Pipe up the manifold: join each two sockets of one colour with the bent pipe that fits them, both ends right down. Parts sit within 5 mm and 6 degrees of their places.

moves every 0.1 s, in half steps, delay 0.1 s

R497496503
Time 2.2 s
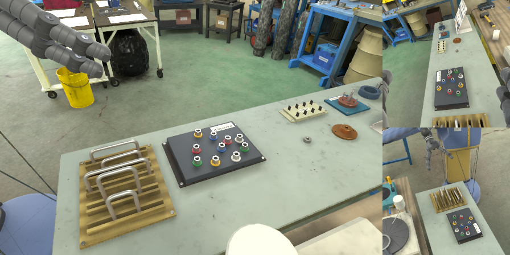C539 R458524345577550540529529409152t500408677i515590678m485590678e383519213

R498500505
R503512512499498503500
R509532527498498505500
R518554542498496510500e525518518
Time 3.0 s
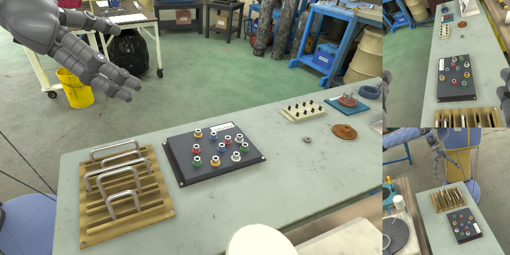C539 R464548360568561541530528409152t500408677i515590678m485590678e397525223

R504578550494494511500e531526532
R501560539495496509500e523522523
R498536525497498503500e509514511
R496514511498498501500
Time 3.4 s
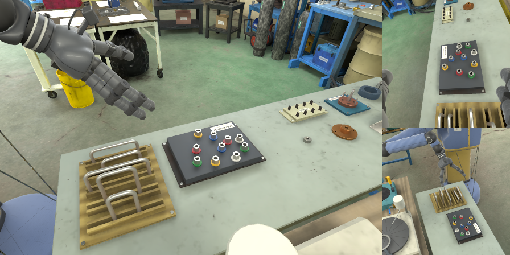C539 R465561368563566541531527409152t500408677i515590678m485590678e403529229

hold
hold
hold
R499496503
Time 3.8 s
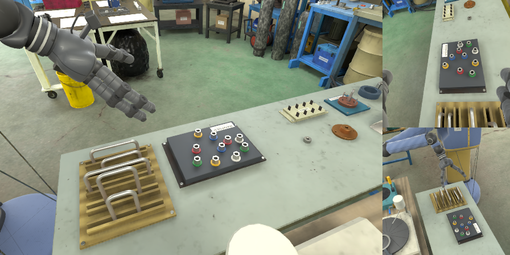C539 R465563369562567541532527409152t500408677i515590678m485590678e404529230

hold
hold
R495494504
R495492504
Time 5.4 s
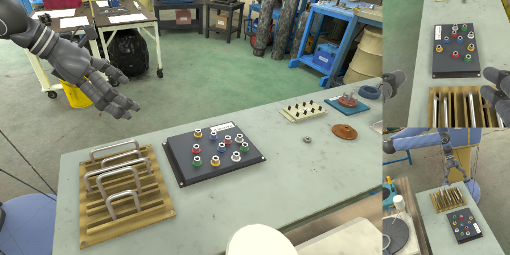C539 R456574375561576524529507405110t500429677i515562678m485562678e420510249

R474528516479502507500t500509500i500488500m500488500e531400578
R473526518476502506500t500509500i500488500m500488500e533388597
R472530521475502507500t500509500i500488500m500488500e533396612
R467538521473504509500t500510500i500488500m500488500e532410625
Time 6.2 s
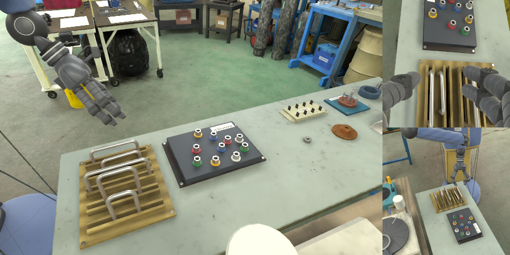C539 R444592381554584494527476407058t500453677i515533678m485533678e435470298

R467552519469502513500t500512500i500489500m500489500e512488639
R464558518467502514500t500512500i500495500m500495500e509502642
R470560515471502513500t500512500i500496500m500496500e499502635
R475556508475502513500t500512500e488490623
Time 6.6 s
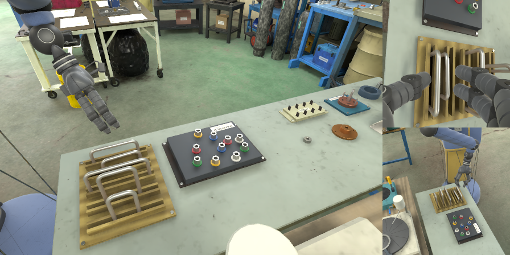C539 R437605384546585473529457414032t500468677i515522678m485522678e437466331

R485544500482502510500t500503499i500495499m500495499e483482592
R493528494t500501500i500499500m500499500e484480555
R498514494499500503500t500504499i500498499m500498499e490486522
R499504498t500512497i500494498m500494498
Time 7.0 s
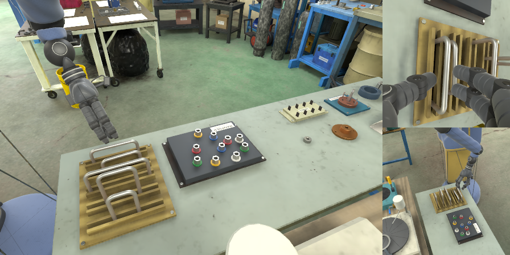C539 R434615383541584464530450419021t500475676i515519678m485519678e433461354

Rt500503500i500502500m500502500
Ri500503501m500503501
hold
hold
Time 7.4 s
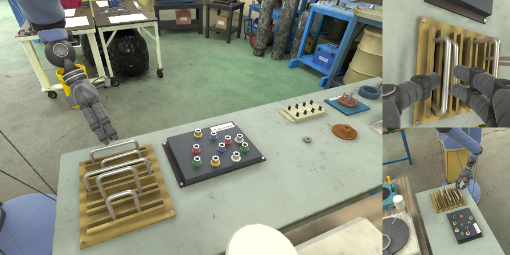C539 R434615384541584464531450419017t500479676i515519678m485519678e433461354

R500508496
R504520489
R506524489
R504520489t500504500i500496500m500496500
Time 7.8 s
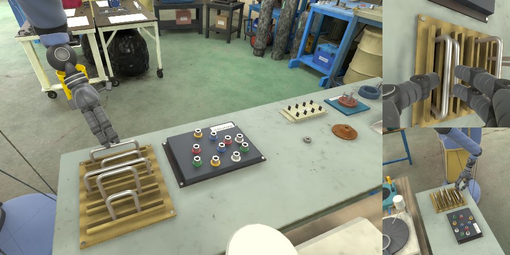C539 R435619382541584464531450419019t500479676i515520678m485520678e435465353

R499512494i500495500m500495500
R497504497t500504500i500495500m500495500
R497500499t500504500i500495500m500495500
Rt500504500i500495500m500495500
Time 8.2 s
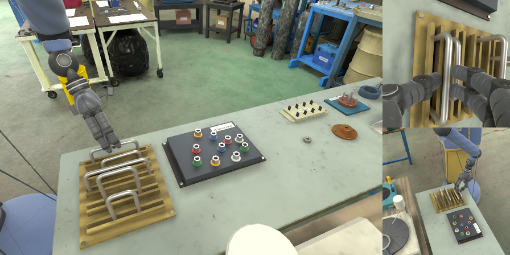C539 R436621380541584464531450419009t500483676i515515678m485515678e436467352

Rt500504500i500499500m500495500
Rt500503499i500496499m500497499
Rt500512495i500490496m500491496
R498492501t500519490i500483492m500485492
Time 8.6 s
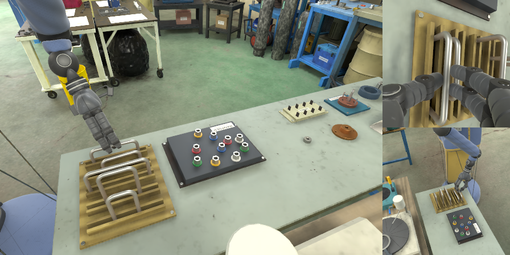C539 R436621380541584464531450419006t500485677i515514678m485513678e436467352

R498484501t500521489i500482492m500483492
R498474501t500522489i500482492
R497466503t500521490m500483493
R499468503
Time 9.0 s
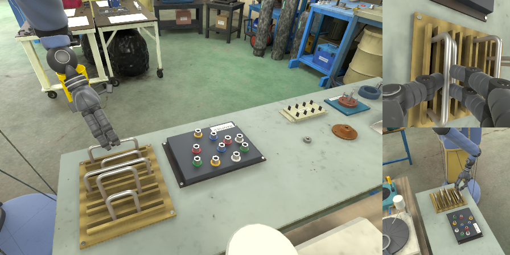C539 R436617380541584464531450419004t500486676i515513678m485512677e435464351

R498476501
hold
hold
hold
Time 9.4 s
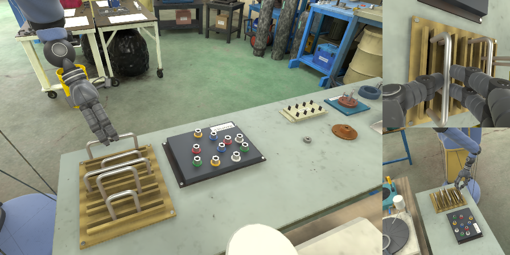C539 R436614380541584464531450419004t500486676i515513678m485512678e434460349

hold
R495488509499500498500e490486517
R492482517e478466535
R486486534501500497500e474466555
R483496546500500496500e479488563
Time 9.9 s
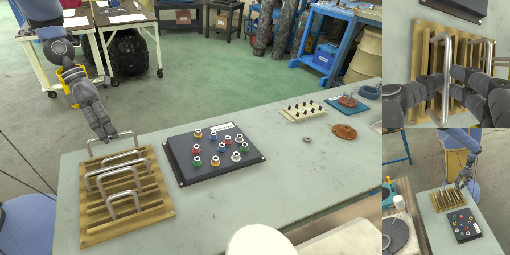C539 R435612382541584464530450419004t500486676i515513678m485512678e431457354

R483506551e490512559
R483516546501500497500e497524549
R488518529
R494516511
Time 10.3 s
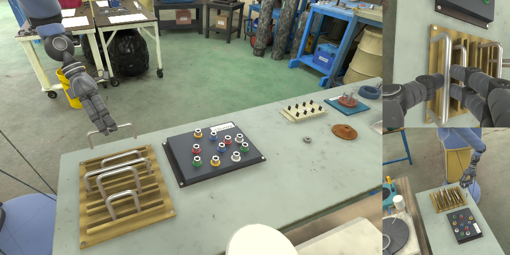C539 R432614393544583464529450419004t500486676i515513678m485512678e428458369

R497508503
hold
hold
hold
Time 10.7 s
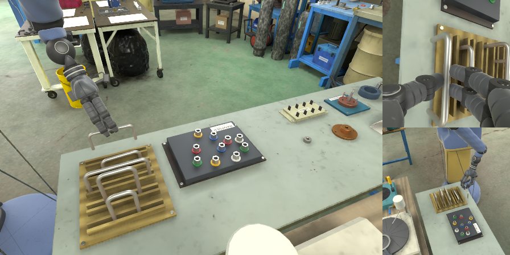C539 R431616394544583465529450419004t500486676i515513678m485512678e428459370

R499498503
R501500502
R501502502
R499504503
R499504503
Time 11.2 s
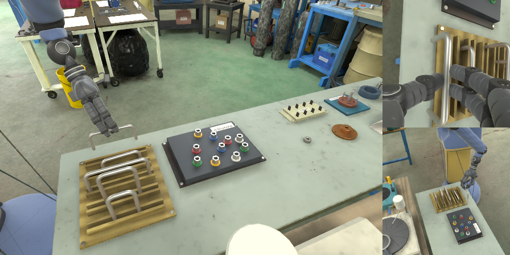C539 R432617394544583465529450419004t500486676i515513678m485512678e428460370

R498506501
R498506501
R496506502
R496506502
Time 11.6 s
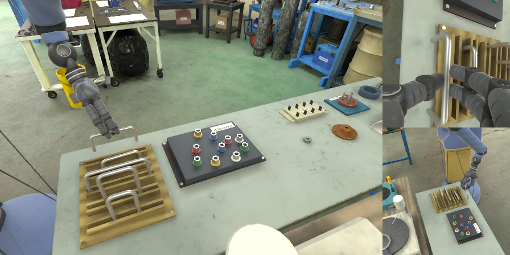C539 R432619394544583465529450419004t500486676i515513678m485512678e429462371

R496506502
R498508501
R498508501
R496506502
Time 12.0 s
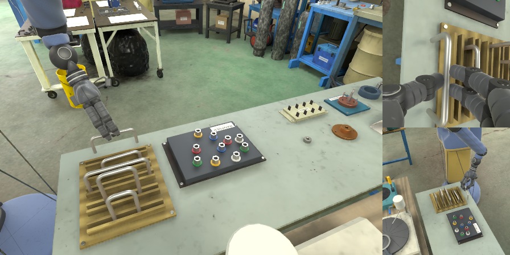C539 R432621394544583464529450419004t500486676i515513678m485512678e430464372

R497504503501500497500
R499506503
R498506501
R497504499
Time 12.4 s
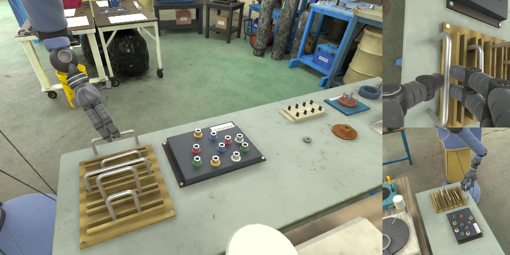C539 R432623394544582465529450418004t500486676i515513678m485512678e430465373

hold
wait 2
R498498501t500511496i500491497m500491497
R498496501t500499500i500499500m500499500
Rt500499500i500501500m500501500
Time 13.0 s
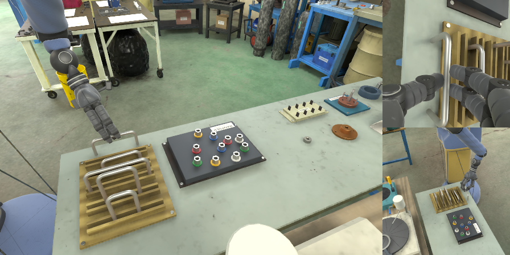C539 R432623394545582465529450418004t500486676i515513678m485512678e430466373

Rt500498500i500503500m500503500
Rt500497499i500504499m500504499
Rt500495500i500505500m500506500
hold
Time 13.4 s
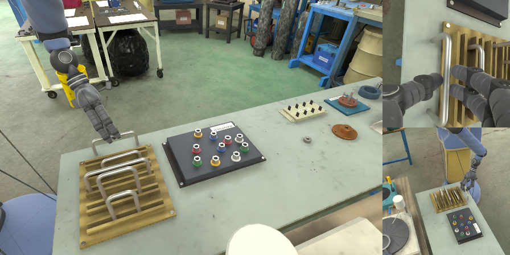C539 R432623394544582465529450418011t500482676i515517678m485516678e430466373

hold
R497486508t500498500
R495476513i500501500m500501500
R495472509
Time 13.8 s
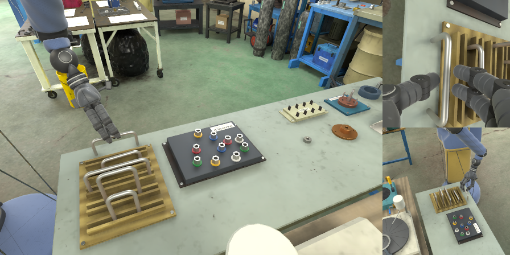C539 R432622395544582465529450418019t500479676i515520678m485520678e429464373

R498470501501498502500
R507470482504498505500e504468444
R518470462509498507500e510464407
R528474444512496508500
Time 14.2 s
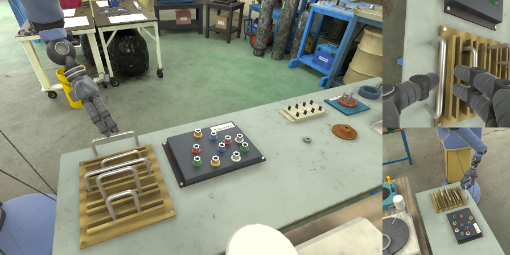C539 R432616394543584466530451418020t500478676i515520678m485520678e429459367

R532482434513496510500
R529500440513496510500
R521516452512498508500
R513522470508498503500
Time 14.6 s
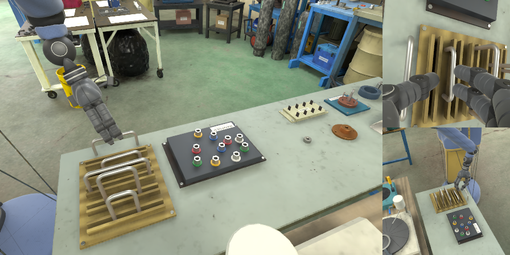C539 R439614381538589476536462415020t500478676i515520678m485520678e432455337

R505518487503498501500e515534454
R499510498e512528473
hold
hold
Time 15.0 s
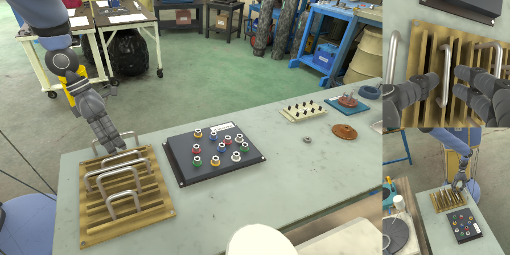C539 R441618376537591480537466414020t500478676i515520678m485520678e435460326

R498496501
R498498501
R499504498e508518483
R499512494502502499500e513536470
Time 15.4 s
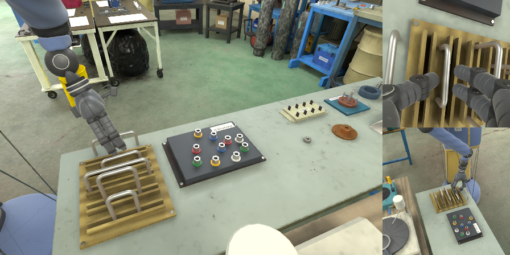C539 R441618376537591480537466414020t500478676i515520678m485520678e435460326

R502520490e518550460
R503522492e516546467
R502518495
R498514496t500502501i500496500m500497500
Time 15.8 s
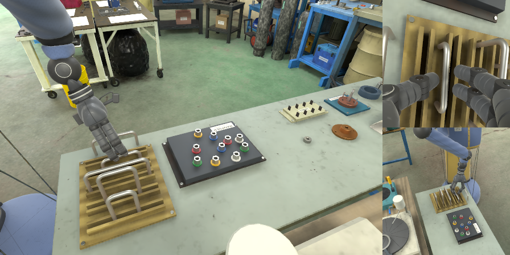C539 R442623374537591480536466413020t500478676i515520678m485520678e438469320

R497510499t500504501i500495500m500495500
R498504501t500504500i500495500m500495500
Rt500506500i500495500m500495500
Rt500506500i500495500m500495500
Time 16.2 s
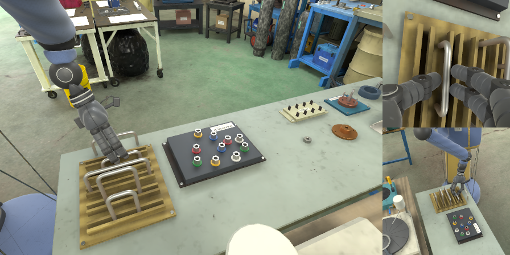C539 R442625373537591480536466413010t500483677i515515678m485515678e439471320

Rt500505500i500495500m500495500
Rt500503499i500497499m500497499
Rt500512495i500491496m500491496
R498492501t500520490i500485493m500485493
R498484501t500523488i500482492m500483492
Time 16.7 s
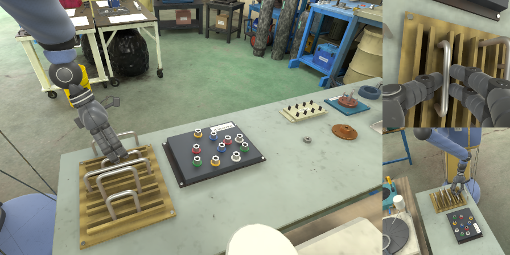C539 R442625373537591480536466413005t500485677i515513678m485513678e438471320

R498474501t500523488i500482492m500482492
R498468501
R496470502t500522489
R496476502
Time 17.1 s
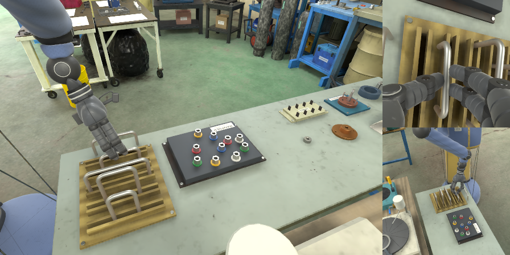C539 R442621373537591480537466413004t500486676i515513678m485512678e437468318

hold
R500494500
hold
hold
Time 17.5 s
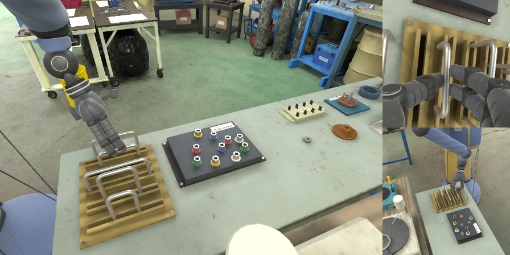C539 R442618373537591480537466413004t500486676i515513678m485512678e436465317

hold
hold
R507490506
R521484508
R542484510e496492486
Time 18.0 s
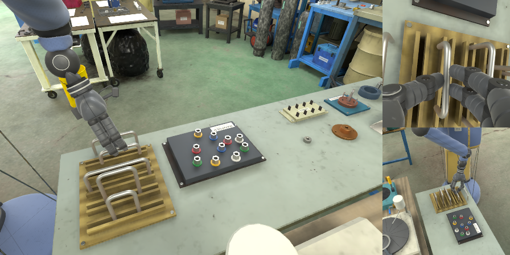C539 R445616374537591480536466413004t500486676i515513678m485512678e436465317

R560484513
R578484519499502498500
R588486523
R594486525501500497500e508528488
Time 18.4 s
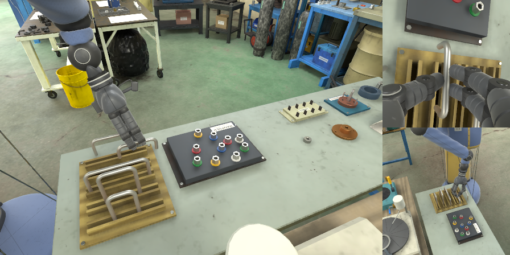C539 R459614377537591479536466413004t500486676i515513678m485512678e436464315

R595486524500502496500e514542481
R595488522
R595488524
R594490525500500496500
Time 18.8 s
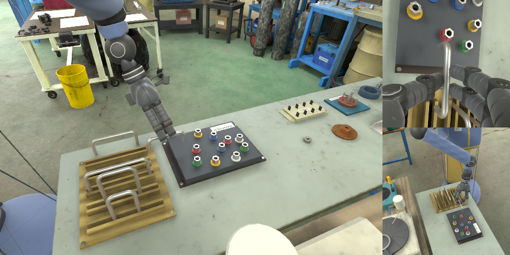C539 R481612382537590479534465413004t500486676i515513678m485512678e438470314

R594490525500502496500
R593494523
R588496523500500496500e513536525
R574498520500500496500e514546513
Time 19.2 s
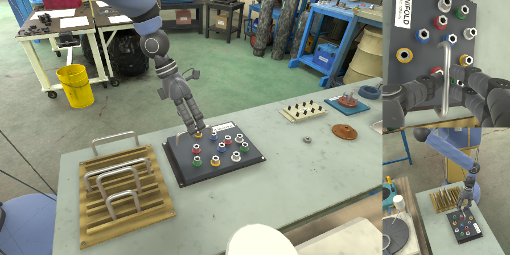C539 R505611387538590478532465412004t500486676i515513678m485512678e440475321

R555500516e514542512
R534504509
R516506506
R503504503
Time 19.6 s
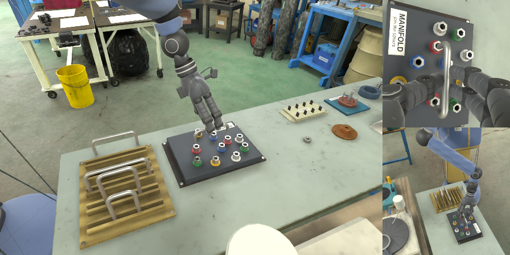C539 R514612389539590478532465412004t500486676i515513678m485512678e442480323

hold
hold
R498498501499500498500
R498500501
